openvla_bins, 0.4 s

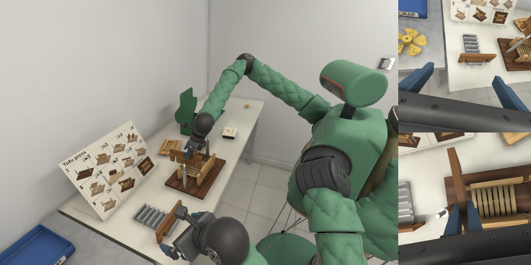R -53 113 963, -35 73 59, 37 -47 80, 11. L -52 278 561, -51 31 80, 67 -44 60, 110. Base. Camera 753, 0 -87 -50

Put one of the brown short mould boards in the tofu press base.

142 142 134 128 139 134 0 128 128 128 128 128 128 255 128 128 128
